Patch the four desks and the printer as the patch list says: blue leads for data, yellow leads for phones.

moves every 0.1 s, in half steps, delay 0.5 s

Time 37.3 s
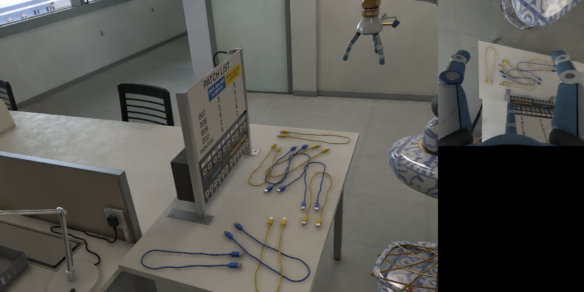C528 R630626627500600500433500426142t500418647i571541647m429541647e693581578

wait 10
B500502501
B501506502
B502512505
B502518507
B503524510
B504530512
B504535514
B504539515
B505544517
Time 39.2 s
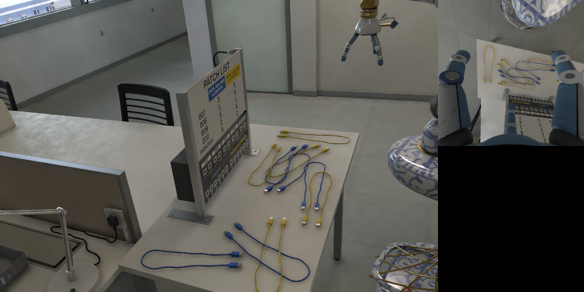C528 R626627623500600500434500425142t500418647i571541647m429541647e689581575

B506547519
B506551521
B506554521
B506556522
B506556522
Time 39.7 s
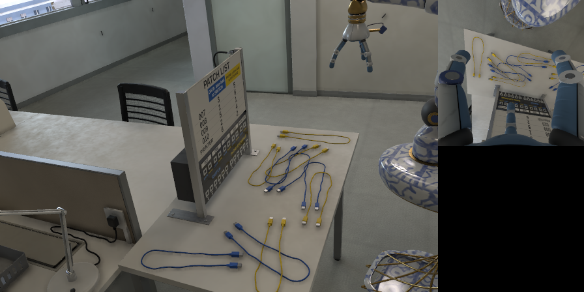C528 R611626608500600500438500422142t500418647i571541647m429541647e678581565

B506557523
B506557523
B506557523
B506555522
B506553521
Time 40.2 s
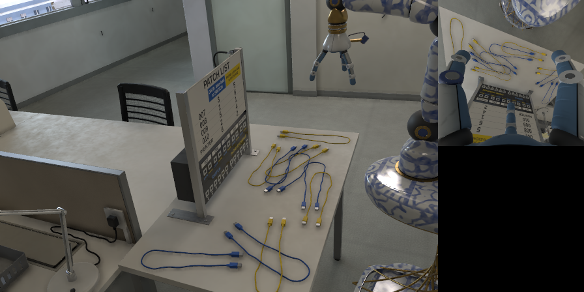C528 R587627582500600500444500417142t500418647i571541647m429541647e658581544

B506550519
B506547518
B505543517
B504538516
B504534514
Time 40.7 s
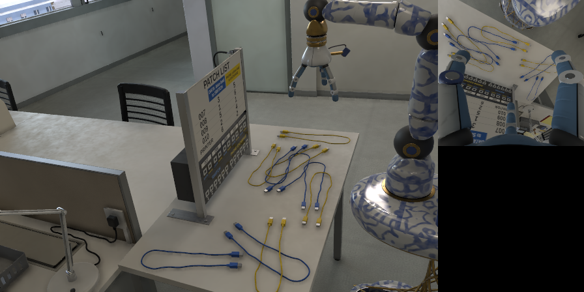C528 R564627551500600501451500413142t500418647i571541647m429541647e638581520

B504529511
B503523509
B502517507
B501511505
B501505502
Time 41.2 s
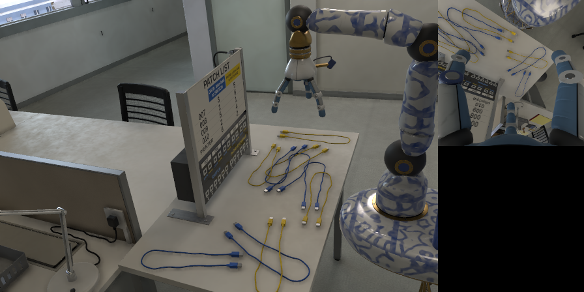C528 R548626527500600501457500410142t500418647i571541647m429541647e623581499

hold
hold
hold
hold
hold
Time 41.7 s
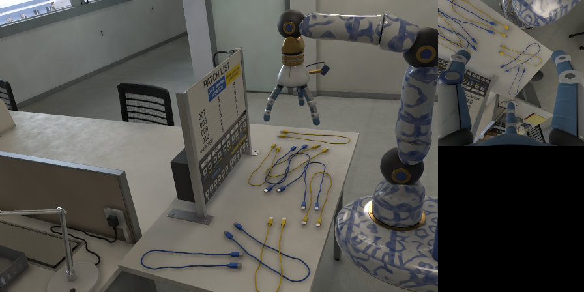C528 R541627516500600501459501409142t500418647i571541647m429541647e617581489

R500504506t500502500i499499500m501499500
R502508515t500507500i494497500m506497500
R502512528t500512500i490494500m510494500
R502516534t500511500i490495500m510495500
R501512523t500509500i491495500m509495500
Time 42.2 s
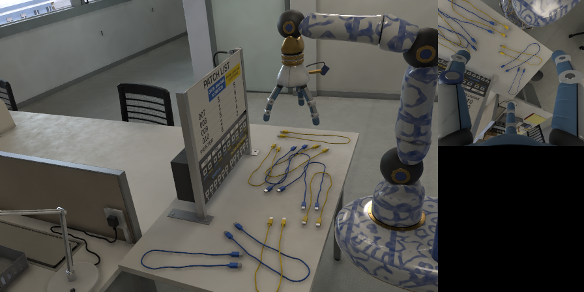C528 R541626516500600500459500409142t500418647i571541647m429541647e616581489

Rt500506500i491495500m509495500
Rt500505500i491494500m509494500
R500498500t500505500i491495500m509495500
Rt500506500i491495500m509495500
Rt500507500i491495500m509495500
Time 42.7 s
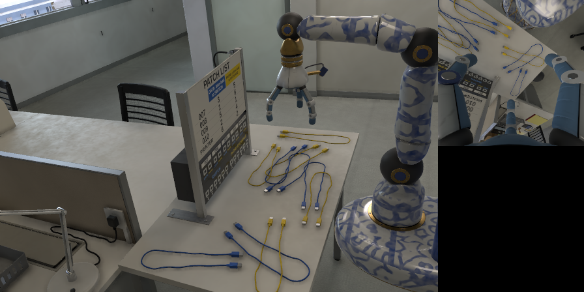C528 R542630522500600500459500409123t500431647i560535647m440535647e616581490

R499500502t500508500i491494500m510494500
R495502509502504501500t500508500i490494500m510494500
R489508524508510502500t500508500i490494500m510494500
R481512542513516506500t500508500i489494500m510494500
R475516561517520507500t500509500i489494500m511494500
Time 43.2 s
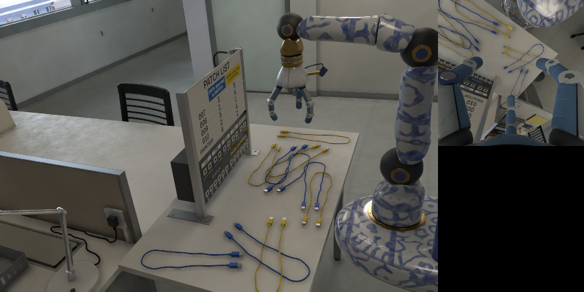C528 R542630522500600500459500409097t500440647i547527647m453527647e615581490

R471520581522526511500t500512499i489494499m511493499
R467522603529532515500t500512499i493496499m510494499
R464522621532536518500t500512500i495497500m505497500
R465520638537538522500t500512500i496498500m504498500
R467518653541538525500t500505500i499500500m501500500
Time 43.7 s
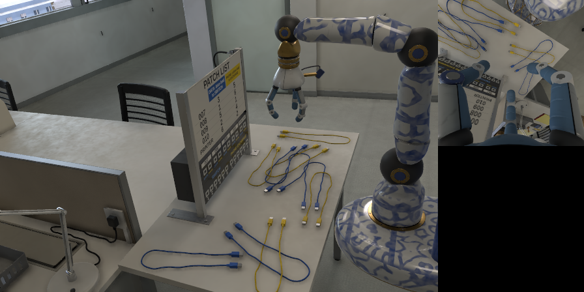C528 R539632529497600507452505413067t500452647i533519647m467519647e614581491

R470516662541536529500t500507497i488493495m512493495
R472514669544532534500t500501500i499499500m501500500e470508539
R474512670542526540500t500503500i496498499m504498499e475510547
R477510666539518543500t500512496i488493494m512493494e478512554
R477514654536510546500t500502501i503502501m496502501e480514559
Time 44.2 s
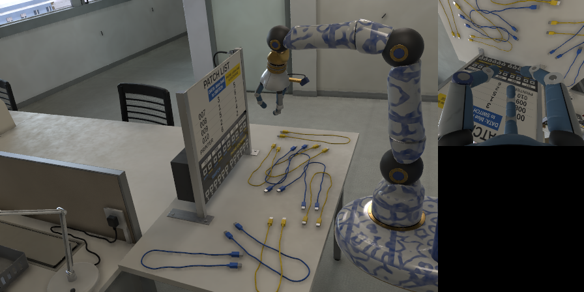C528 R529637561489593536426516435039t500470647i523513647m478513647e606581495

R477522639528504552500i505503502e487518565
R475530618516496557500e494522569
R470536591505486560500e501526573
R466544563490480568500e506530577
R465548533472476573500e510536576
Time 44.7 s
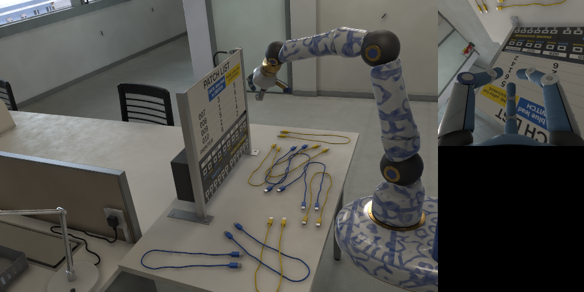C528 R521640606474569568409506459018t500479644i513508643m488507643e597584507

R467548507456472570500e511540574
R476542495445474565500e514542573
R492536493437478556500e513542567
R508534500432482546500e513544562
R522536511429488533500e510546555
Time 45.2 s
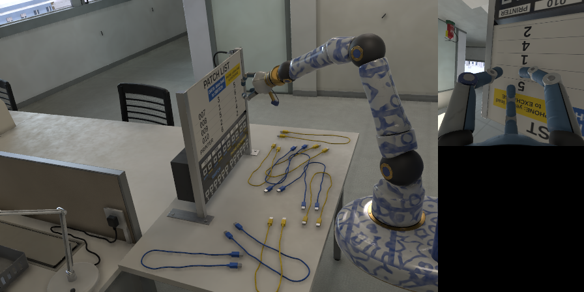C528 R511650631438543566422458454034t500475647i521513646m478513646e595590527

R538538520430494523500e510546551
R548540527435498514500
R557542532438502506500
R563546534440504499500
R565548532443508493500
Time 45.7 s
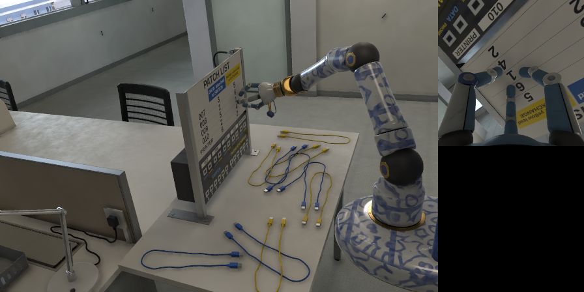C528 R508660629410530531463408483034t500475647i521513646m478513646e598601545

R566548530449510489500
R564546523452512486500
R559544518457512485500
R556540515458514485500
R551536511465514485500
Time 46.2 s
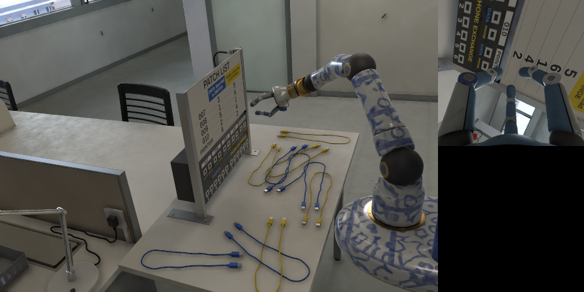C528 R522672637408538512469413539034t500475647i521513646m478513646e600613557

R543530509471512487500e509522513
R536526505476510489500e509518513
R528520504480508490500e503514509
R518514501486506492500e502510507
R510508501
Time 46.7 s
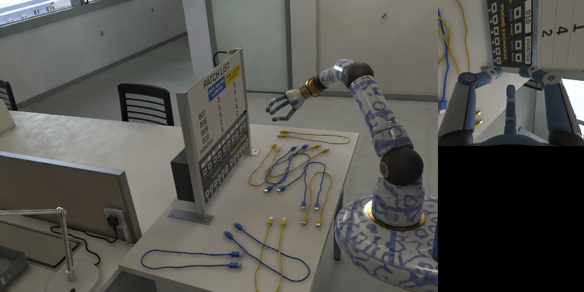C528 R540685642416554503466444576034t500475647i521513646m478513646e601623564

R504502499499500498500
hold
R500500500
hold
R500500500499502502500
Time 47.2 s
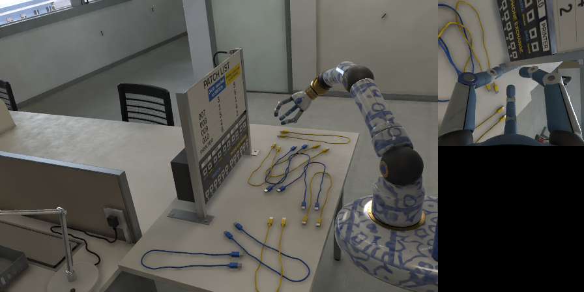C528 R547690643421561499468460586034t500475647i521513646m478513646e603626566

R498504499499514502500
R496508501501528504500
R492512500502548513500
R488518498504566520500
R491520495506568516500
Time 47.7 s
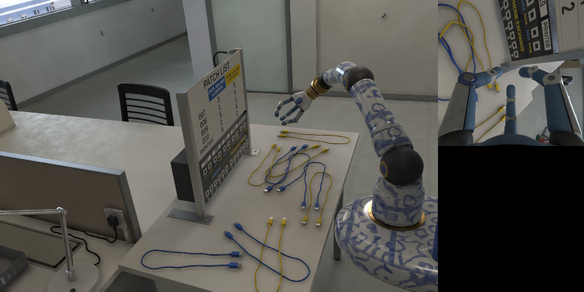C528 R547690643421562499467460586034t500475647i521513646m478513646e603627567

R493520494505562512500e514458467
R491520495505558510500e505474476
R489522495505556506500e473480479
R485522493503556503500
R484520497503558503500
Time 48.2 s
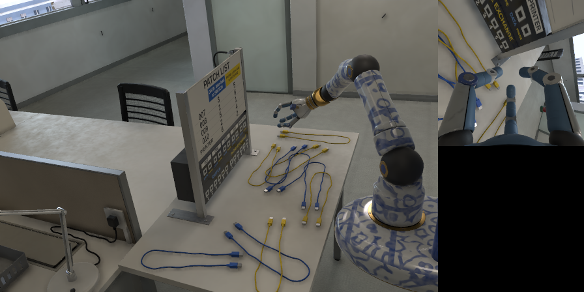C528 R545693644421552532508457590034t500475647i521513646m478513646e604615559

R485520502503562503500
R484520504502566501500
R482520503501568498500
R480518502499560498500
R480518502498554499500
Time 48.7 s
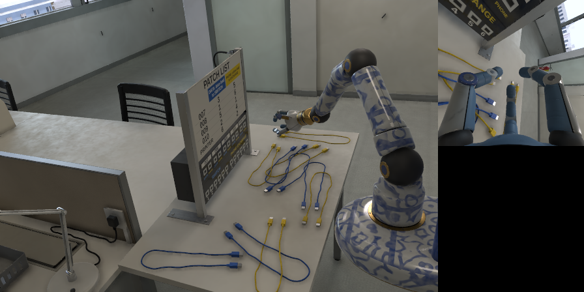C528 R543699644446545571555456571034t500475647i521513646m478513646e599608552

R480514504496546501500e399562449
R475512505491540502500e442548476
R479516506489534503500e485534514
R485526508487532502500
R491538510487528502500
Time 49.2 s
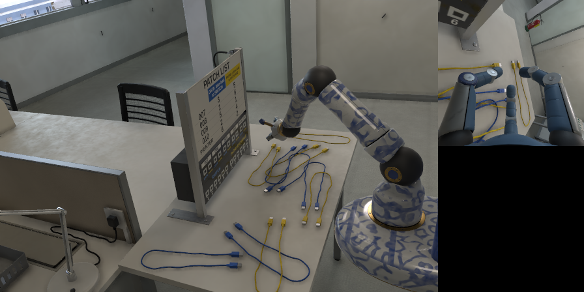C528 R541705645492547588584456531034t500475647i521513646m478513646e566613540

R493558515487524502500
R496566520489518503500
R498556520
R498536514498502501500
R498516506
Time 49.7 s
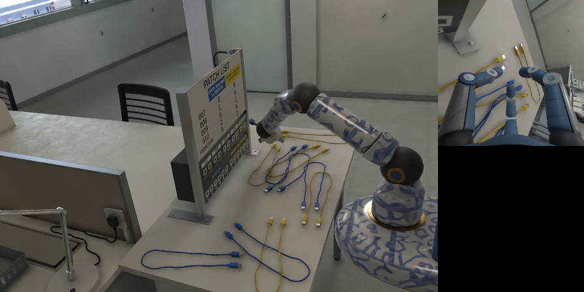C528 R537712646520555581591459505034t500475647i521513646m478513646e554625538

hold
hold
hold
hold
R524512526t500502499i499499500m501499500
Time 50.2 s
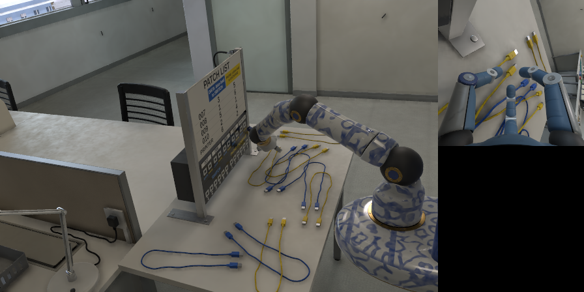C528 R537725650528561574592460498034t500475647i521513646m478513646e555639548

R546526549499502502500t500504499i497498499m504498499
R540532541t500501500i499499500m501499500
R520530518t500504499i496497498m504498498
R507522506t500499501i501500501m499500501
R503516503
R500508500
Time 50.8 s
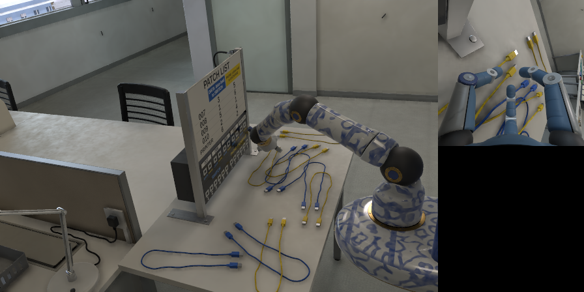C528 R538726652528561574592460498034t500475647i521513646m478513646e556640550

Rm498501501
Rt500497501
Rm497500501
Rt500501501i497499500m500498501
R501508498t500507501i492496500m506496501
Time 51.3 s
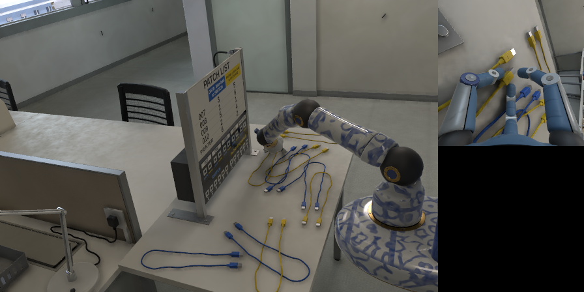C528 R544733658528562574592461498028t500478646i519511646m481511646e559646555

R501510498t500506500i494496499m505496500
Rt500508496i488493494m511492494
R500508500t500516491i478487486m520486486
Rt500521488i474485481m526482480
R502504499t500519490i481489487m523482482
R502506499i484491489m523481482
Rt500519489
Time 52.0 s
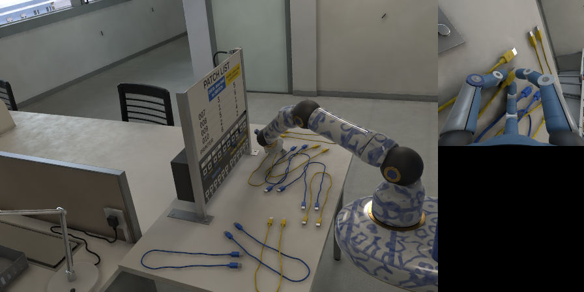C528 R544734658528562574592461498016t500485646i514508646m486510647e558647555

R500502500i486492490
R500494500
R500480500
R501466498i488492492m523480481e500474492
R501458498t500514492i495496497m518483486
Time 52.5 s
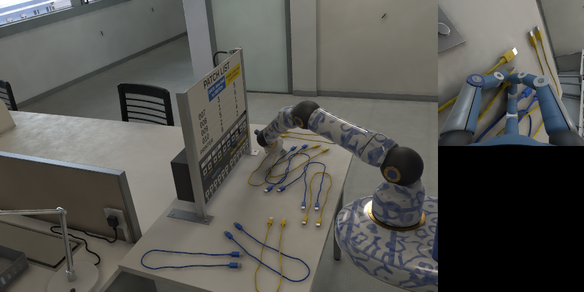C528 R544734658528561574592461498005t500488645i504502640m489510645e558647554

R500462500t500513493i496497498m516484487
R502478501
Ri496498498m516484487
R500498500
hold
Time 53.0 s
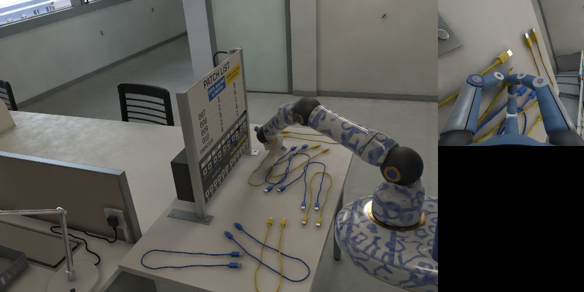C528 R544728658528562574592461498004t500487645i502501640m488509646e559642553

R498496499
R499484498502500499500t499514492m516483487
R498470493504498499500
R493456481507494498500
R491450468509488497500
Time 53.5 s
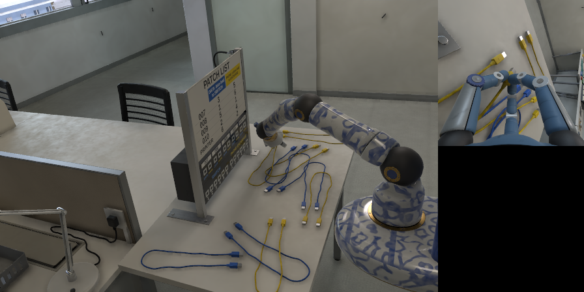C528 R544725658528562574592461498005t500487645i502501640m488509646e559640553

R487462454512480495500t499514492i497498499m516482487
R485478445514476496500
R487486446514472496500
R493490448512470495500
R498492451509466497500e511458476
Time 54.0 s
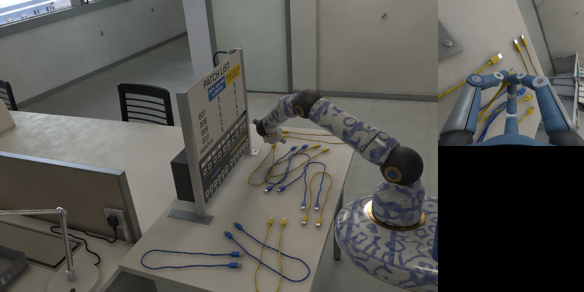C528 R543718655526558577592460499005t500487645i502501640m488509646e558635550

R494492450507460498500t499515492i498499499m516482487e557436517
R488488450506450502500t499516491i497498498m517481486e578432532
R483486447504440501500t499519489i494496496m520480483e585440536
R482484449498432499500t499521487i492495494m522478480
R486484450494426498500t499522487i491494494m524478479
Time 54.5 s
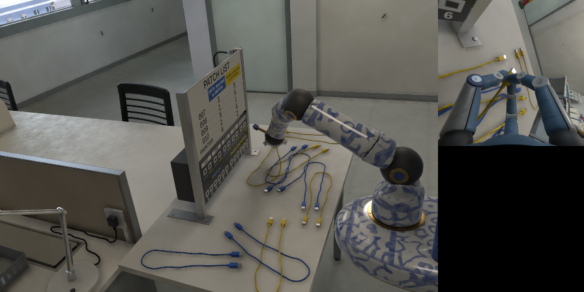C528 R539712642506548588588456518005t500487645i503501640m488508646e548626530

R475488459491422495500t499522487
R452498473492416493500t499522486i492495494e588496554
R437508496492424493500t499521486e560522558
R432518517492444491500t499521486m523477478
R437518529494466492500t499521487i493495495
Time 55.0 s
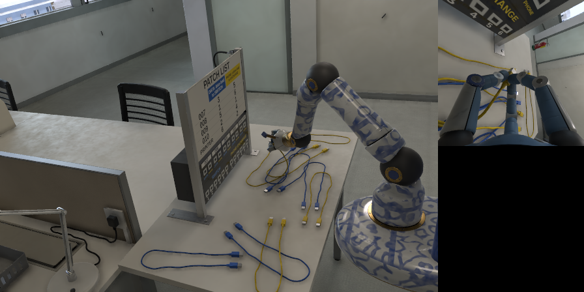C528 R535709627461547580567455559004t500487645i502501640m488508645e567610537

R448514528497484495500t499520488m524477478
R462510522499494498500t498520488
R473506513t498521488
R484504506500500500500t498516491i500499500m518480484
R493500502t498515492i502500501m516480485
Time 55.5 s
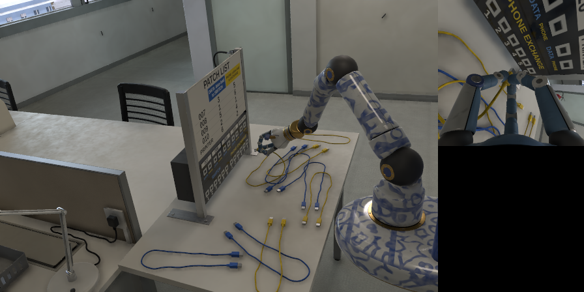C528 R519712622428556540517458589004t500487645i502501640m488508645e584611550

Rt498517490
Rt498517490i501500501
Rt498517490
R497498503502500501500t498516491
R491498508505498506500t498516491
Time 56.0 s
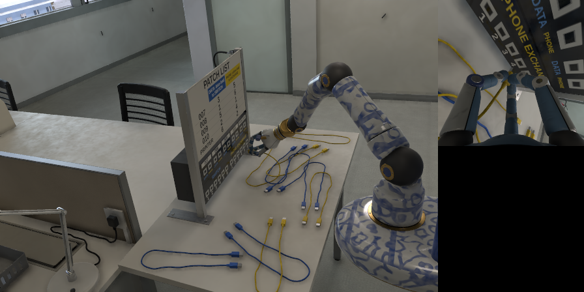C528 R512715626427559536511459591005t500487645i503501640m488508645e582617555

R489500509505494510500t498516491
R486500511505494510500t498516490
R487498509504496507500t498516490
R490500505t498516491
R490500505t498516491i499499499
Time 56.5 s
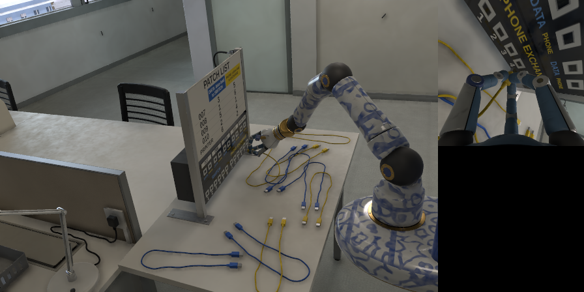C528 R511714626427558536512458590006t500487645i504502642m488508645e582617555

R490498505t498516491
R491500503t498516491
R493500504t498516492i496499498m516481486
R493500502t499514493i494498496m515484488
Rt499516491i492496494m517483486
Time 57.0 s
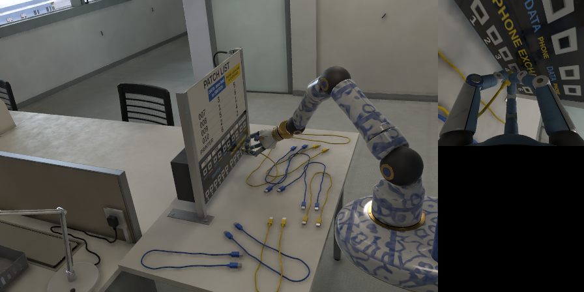C528 R507714629422552535511456589006t500487645i504501642m488508645e581622558

Rt499518490i495497496m518481485
Rt499520488i492495494m521480482
Rt499522487i490494493m523479480
R493500504t499522487
R488500505t498522487
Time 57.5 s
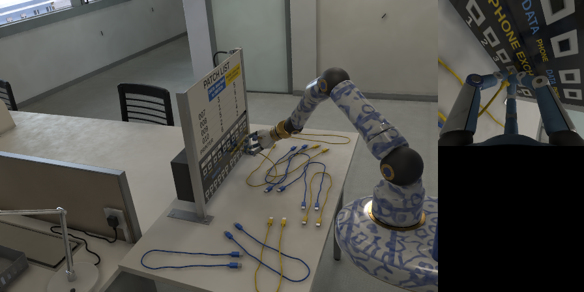C528 R506714629422552535511456589005t500486645i502501640m488508645e581622558

R486500506t498522487i491494493
R488500505t498521487
R488500505t498521488
R488502505t498521488
Rt498521488i492494493
R488502505t498521488
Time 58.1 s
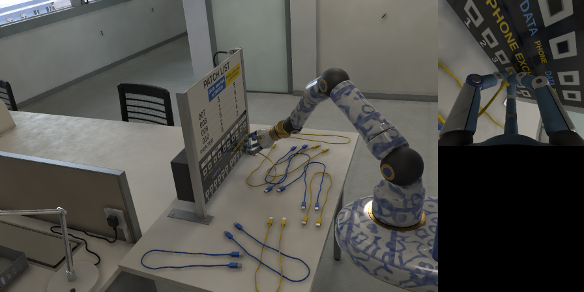C528 R505714630422552535511456589004t500486645i501500639m488508645e581623558

Rt498521488
R486502504t498521488
Rt498521488m523480481
Rt498521488i493493494m523481481
Rt498521488
Rt498521488
Rt498521488
R489502503t499511495i496496497m513489492
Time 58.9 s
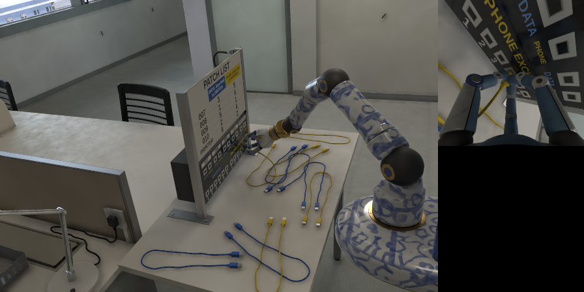C528 R505714630422552535511456589004t500486645i501500639m488507645e580623558

R493502502t500499500i499500500m501500500
R498502501i501500500m499500500
R498502499t500499500i502501500m499501500
R506502495
R517500491501500502500
R526500489t500500499m500499499
R527504487501500504500m500498499
R519506491502500507500
R509504497t500499501i507504504m499500501
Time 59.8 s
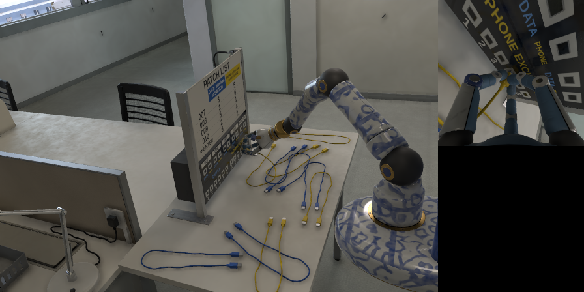C528 R505714630422552535511456589008t500484646i502500639m486509646e580623558

R502504499501500502500t500498501i510506505m498501501
Ri510507506
Rt500498501i508505504
Rm499501501
hold
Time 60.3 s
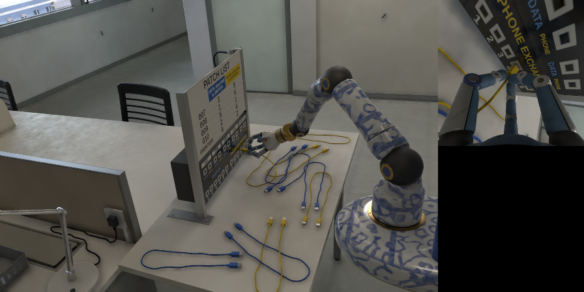C528 R510715627420548536513455589008t500484645i503501639m486508645e583621558

Rt500504500i498499501m503498501
Rt500505500
Rt500505500i497498501m505497500
Rt500505500i496498500m505497499
Rt500502499i496498498m504498498
Rt500508496i489494494m511494494
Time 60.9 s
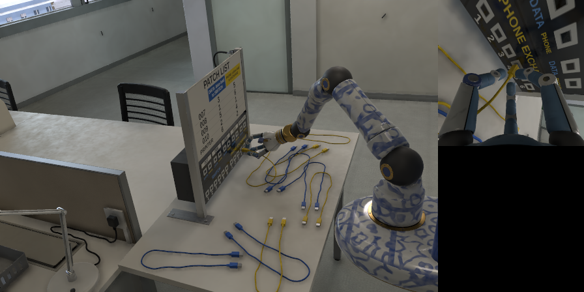C528 R510715627420547536514455588021t500481646i515509646m484509646e583622559

Rt500501499i498499499m502499499
Rt500504498i495497498m505497497
Rm505497498
Rt500504499
R498500501
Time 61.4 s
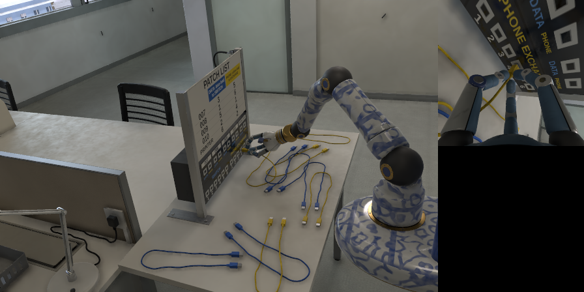C528 R510715627420547536514455588009t500488646i511506646m489506646e583622559

R493500502
R491500503
R488498505t500504498i498499499m506496497
R486498504t500505497i497498498m507496496
R486500504i496498498m508495496
R484500506t500507497i495498497m509495495
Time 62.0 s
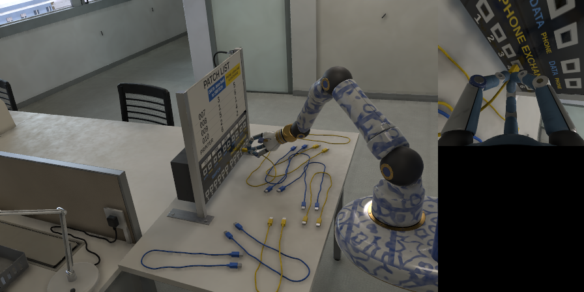C528 R510715627420547536514455588002t500490646i506503644m491505645e583622559

R484500506t500508497i495497497m510494495
R484500504
Rt500504499i501501501m505497498
hold
hold
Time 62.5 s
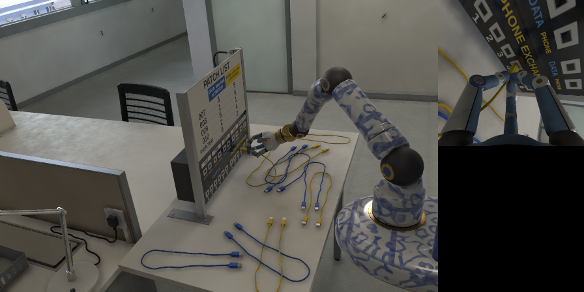C528 R510715628420548536513455588001t500490645i505502643m492505645e583622559

R484500504
R482500505
hold
R480500504
hold
hold
